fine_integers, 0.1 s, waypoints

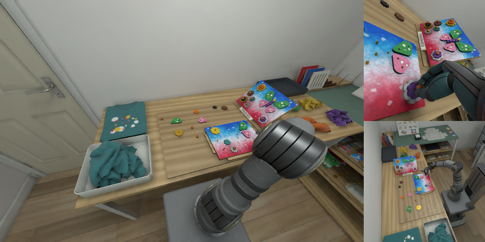R 290 -386 73, 0 0 -100, 75 -66 0, 9, tips 13 28 105, 18 49 105, 4 50 105. Base. Camera 17 138 622, 67 -17 -72, -25 -97 0
29002,-38603,7266,-28568,-13018,7,886,1279,2833,10450,1808,4923,10496,386,5036,10526,0,0,0

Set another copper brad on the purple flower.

29070,-38531,6538,-28557,-13011,-6,0,1299,3625,10224,1760,4467,10337,367,4578,10370,86,92,4
